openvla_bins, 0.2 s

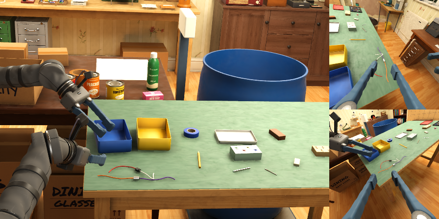R -207 134 1411, 29 17 94, 91 27 -33, 47. L -193 62 1604, 70 71 -6, -36 28 -89, 44. Camera 846, 6 -92 -39

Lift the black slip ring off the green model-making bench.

130 128 147 122 122 122 82 157 148 140 131 137 128 65
